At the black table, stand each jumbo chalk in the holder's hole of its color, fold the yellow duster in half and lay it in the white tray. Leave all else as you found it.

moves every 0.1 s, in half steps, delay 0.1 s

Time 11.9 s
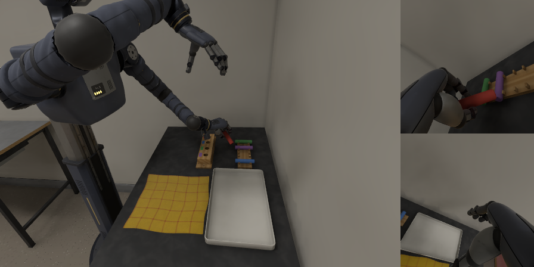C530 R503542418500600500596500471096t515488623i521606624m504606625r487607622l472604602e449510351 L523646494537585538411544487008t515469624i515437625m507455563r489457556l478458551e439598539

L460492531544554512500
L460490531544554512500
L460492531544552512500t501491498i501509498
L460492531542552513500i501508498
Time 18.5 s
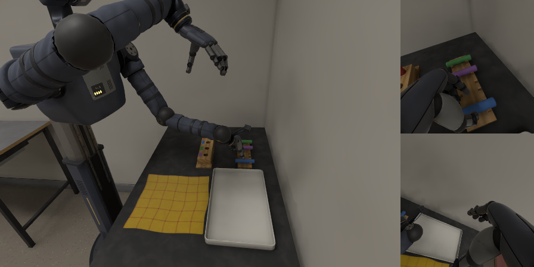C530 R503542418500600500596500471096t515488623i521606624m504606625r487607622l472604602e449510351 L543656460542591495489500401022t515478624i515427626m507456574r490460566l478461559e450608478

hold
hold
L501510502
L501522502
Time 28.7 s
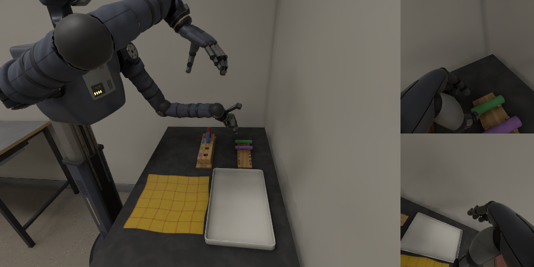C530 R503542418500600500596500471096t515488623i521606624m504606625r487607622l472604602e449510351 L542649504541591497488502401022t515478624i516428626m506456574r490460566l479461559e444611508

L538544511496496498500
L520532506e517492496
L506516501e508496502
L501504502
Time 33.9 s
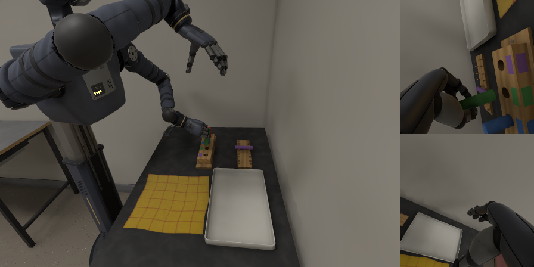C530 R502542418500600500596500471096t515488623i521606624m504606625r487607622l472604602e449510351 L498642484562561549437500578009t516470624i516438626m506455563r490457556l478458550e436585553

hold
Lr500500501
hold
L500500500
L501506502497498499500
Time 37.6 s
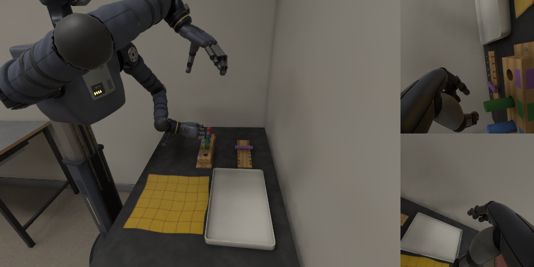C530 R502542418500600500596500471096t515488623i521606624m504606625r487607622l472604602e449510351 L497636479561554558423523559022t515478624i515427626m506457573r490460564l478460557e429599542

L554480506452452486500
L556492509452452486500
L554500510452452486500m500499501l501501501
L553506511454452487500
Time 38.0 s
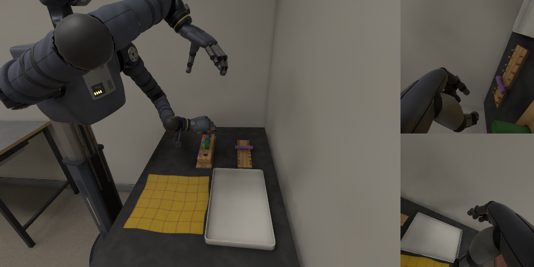C530 R503542418500600500596500471096t515488623i521606624m504606625r487607622l472604602e449510351 L509635481545571554412547511022t515478624i515427626m506457574r490460566l479461559e430606532

L552510514454452487500
L552512514452454486500e511524447
L549514513452454486500e513520446
L549516513452452486500e513518444
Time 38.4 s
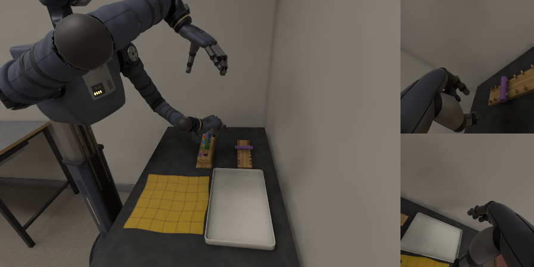C530 R503542418500600500596500471096t515488623i521606624m504606625r487607622l472604602e449510351 L518638483537583542419551470022t515478624i515427626m506456574r490460566l479461559e432611520

L548518514452452486500
L546520515454454487500
L545522514454454487500
L545524514452452486500
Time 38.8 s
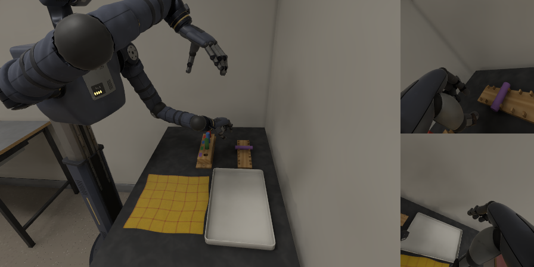C530 R503542418500600500596500471096t515488623i521606624m504606625r487607622l472604602e449510351 L528643486533591524442540429022t515478624i515427626m506456574r490460566l479461559e435614508

L545526514452452486500
L545528514452454488500e529496457
L546530515454456487500e541488478
L546532515462462489500e542484487
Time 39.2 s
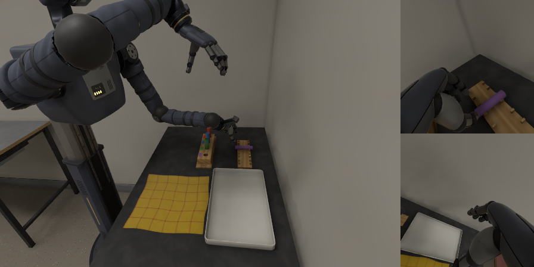C530 R503542418500600500596500471096t515488623i521606624m504606625r487607622l472604602e449510351 L540650489539592501478510403022t515478624i515427626m506456574r490460566l479461559e441613499

L544534517471470492500e541482493
L534530511482482495500e534484501
L524522508e525488505
L511512502497498499500
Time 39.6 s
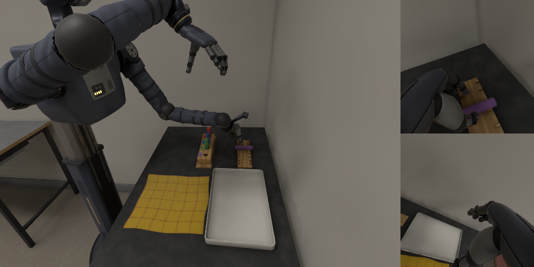C530 R503542418500600500596500471096t515488623i521606624m504606625r487607622l472604602e449510351 L546655490542591496489500401022t515478624i515427626m506456574r490460566l479461559e449610498

hold
hold
hold
hold
L500512500
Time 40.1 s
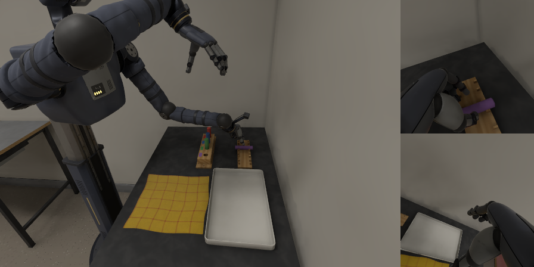C530 R503542418500600500596500471096t515488623i521606624m504606625r487607622l472604602e449510351 L547656490542591495490499401022t515478624i515427626m506456574r490460566l479461559e449610498

L497524499500502500500
L497532499
L497536499
L499532498502500499500
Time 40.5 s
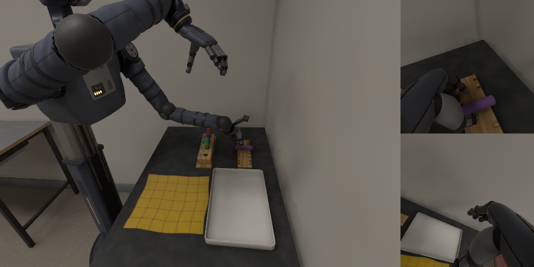C530 R503542418500600500596500471096t515488623i521606624m504606625r487607622l472604602e449510351 L546662490542591495489500401022t515478624i515427626m506456574r490460566l479461559e449610497

L499526498t500495500i500506500
L500518500i500507500
L500510500t500495500i500508500
L500504500t500495500i501508500
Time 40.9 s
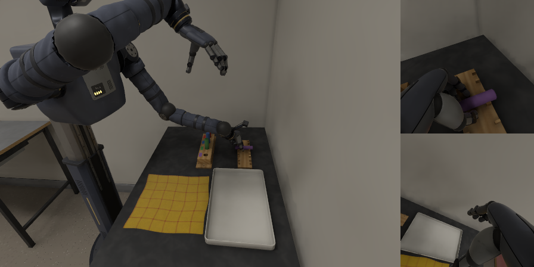C530 R503542418500600500596500471096t515488623i521606624m504606625r487607622l472604602e449510351 L546666490542590496489500401015t515474624i515432626m506456574r490460566l479461559e449610496

Li501508499
Lt500495500i501509499
Lt500499500i500504499
Lt500493498i501510497m500500499r500499499l500500499
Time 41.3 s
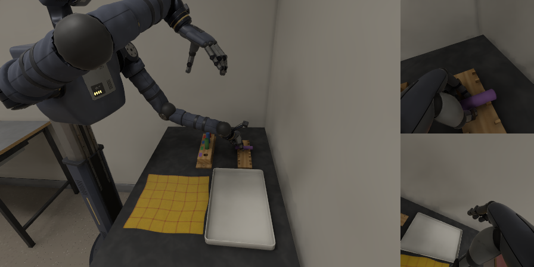C530 R502542418500600500596500471096t515488623i521606624m504606625r487607622l472604602e449510351 L546666490542590495489500401009t515471625i515438626m506456574r490460565l479461559e449610496

Lt501486496i502516495m500500497r500500497l500500497
Lt501482494i503519493
Lm500500497r500500497
Li503519493m500500497r500500497l501499498
Lm500500497r500500497l501499498
Lm500500497r500500497l501499498
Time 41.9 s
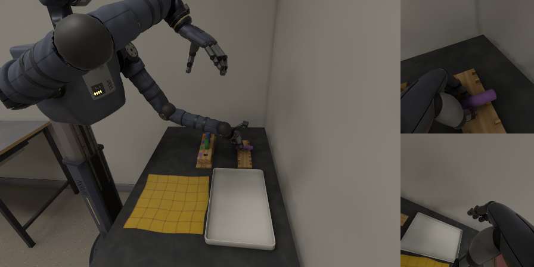C530 R502542418500600500596500471096t515488623i521606624m504606625r487607622l472604602e449510351 L546666490542590496489500401008t515470624i515439626m507456570r490460561l479460556e449610496

L499496498m500500497r500500497l500500498
L499488498
L492472495504504502500t501485496i503517495m500500497r500499498l500500498
L481460493509510503500t501490498i502511497m500500497l500499498
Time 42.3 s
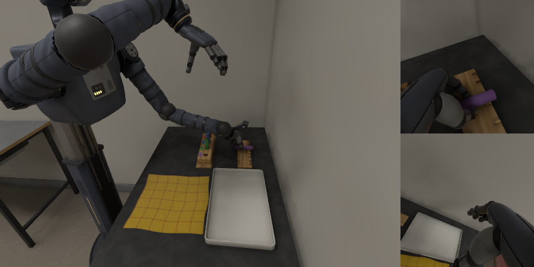C530 R503542418500600500596500471096t515488623i521606624m504606625r487607622l472604602e449510351 L546664490542591496488501401008t515470624i515439626m507456566r491460558l479460553e448611497

L467458486520526506500t501492498i502510497
L455462479533540510500t501490498m500499498r499499499l500499499e468508542
L454470477541548512500t501488497i502512496l500499499
L458474480544552512500t501486496i502513496r499499499
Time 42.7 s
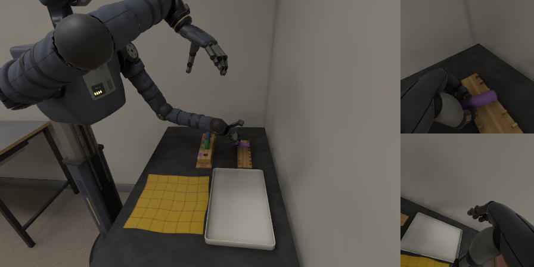C530 R503542418500600500596500471096t515488623i521606624m504606625r487607622l472604602e449510351 L538656487537593504467517407009t515471625i516439626m507455564r490459557l478459551e442612504

L461478480545554514500t502484495i502515495m500500499r500498499
L461480480545554514500t502483495i502517494
L461480480544552512500t502485496i502515495
L461480480544552512500t502487497i502513496e494484557
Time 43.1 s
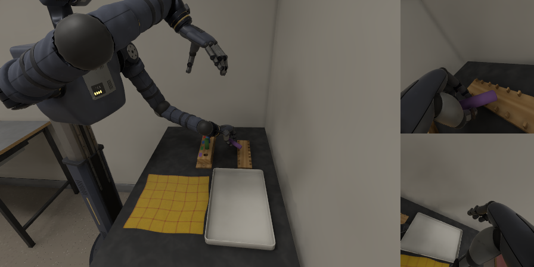C530 R503542418500600500596500471096t515488623i521606624m504606625r487607622l472604602e449510351 L530651483532592521433538437009t515470624i516439626m507455563r490457556l478458551e438611515

L459482481542552513500t501491498i501509497
L459482481542552513500i501510497
L458484480544554512500i501509497
L456484481544554512500
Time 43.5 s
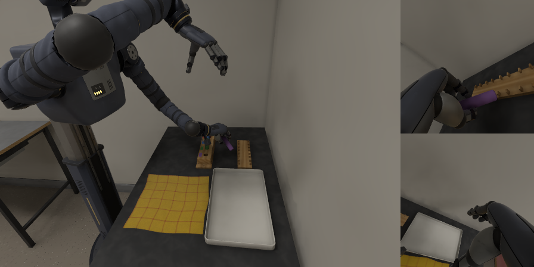C530 R503542418500600500596500471096t515488623i521606624m504606625r487607622l472604602e449510351 L521647480536586537413545481010t515471625i516439626m507455563r490457556l478458551e438607526

L456484481545552514500
L456484481545552514500t501489497i501511497e512468545
L456486481542554513500t501491498i501509498e515464545
L455488482542552513500t501490497i501510497e513466542
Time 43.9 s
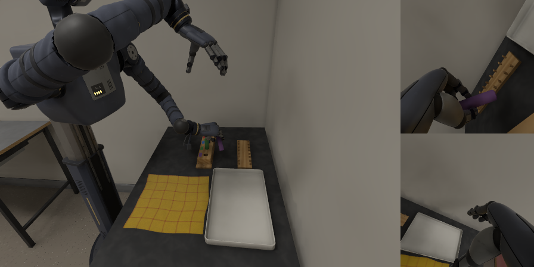C530 R503542418500600500596500471096t515488623i521606624m504606625r487607622l472604602e449510351 L512643476545575549411534530009t515471625i515439626m507455563r490457556l478458551e439601535

L453490483542552513500t501488497i502512496
L452490481542552513500t501490498i502510497
L449494481536544512500t501490497
L451500480529534508500t501491498
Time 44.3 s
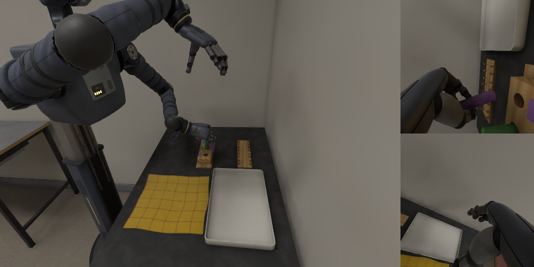C530 R503542418500600500596500471096t515488623i521606624m504606625r487607622l472604602e449510351 L501641471558563551430508571009t515471625i516439626m507455563r490457556l478458551e441595542

L463510484518520505500i501509497
L477516491507510503500m500500501
L488514496l500500501
L494506499500500500500
